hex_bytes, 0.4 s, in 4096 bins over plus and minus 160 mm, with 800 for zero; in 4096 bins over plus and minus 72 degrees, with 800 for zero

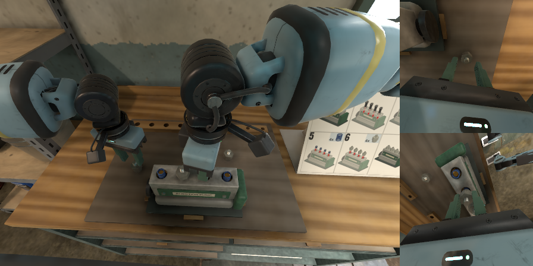R 11 311 178, 0 100 0, -27 0 -96, 27. L -193 397 259, 0 100 -1, -96 0 28, 41. Base. Head 3 48. Camera 473, 0 74 67, 100 0 0

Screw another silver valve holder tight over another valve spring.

8077F7848800800800FDE800800800800800800A15800800800800800
